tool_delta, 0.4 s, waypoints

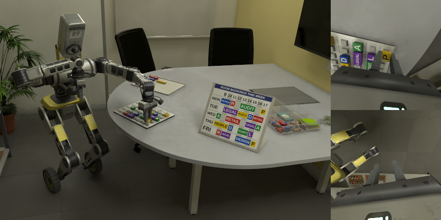R -464 724 1621, 0 100 0, 48 0 -88, 35. L -72 843 1599, 0 100 0, -67 0 -75, 23. Base. Camera 896, 2 44 90, 100 -4 0

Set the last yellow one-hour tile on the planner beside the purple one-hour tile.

R500500500 L497499523501499501477 B500500500
